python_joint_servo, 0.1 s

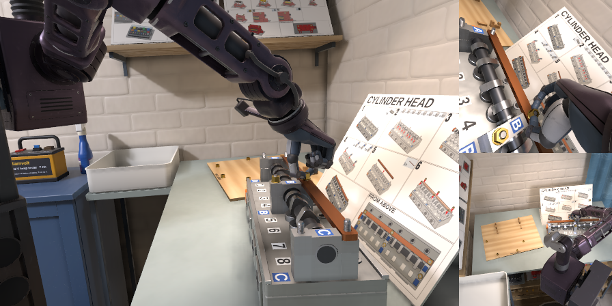R joints 56 118 -92 101 101 -19 -1, 262 -574 131, 0 0 -100, 94 -34 0, 3, tips 12 28 91, 18 49 92, 6 38 58, -8 34 53, -18 33 47. Torso joints 696. Base. Camera -214 -808 294, 74 64 -21, 65 -76 -5
arm.servo_j([0.976, 2.055, -1.598, 1.765, 1.771, -0.336, -0.018])
arm.gripper.move(0.003)
arm.move_thumb(0.012, 0.028, 0.091)
arm.move_index(0.018, 0.049, 0.092)
arm.move_middle(0.006, 0.038, 0.058)
arm.move_ring(-0.008, 0.034, 0.053)
arm.move_little(-0.018, 0.033, 0.047)
torso.move(0.696)
base.move(0.000, 0.000, 0.000)

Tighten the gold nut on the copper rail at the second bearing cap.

arm.servo_j([0.973, 2.055, -1.597, 1.767, 1.768, -0.335, -0.013])
arm.gripper.move(0.000)
arm.move_thumb(0.017, 0.034, 0.088)
arm.move_index(0.017, 0.042, 0.089)
arm.move_middle(0.006, 0.038, 0.057)
arm.move_ring(-0.008, 0.034, 0.052)
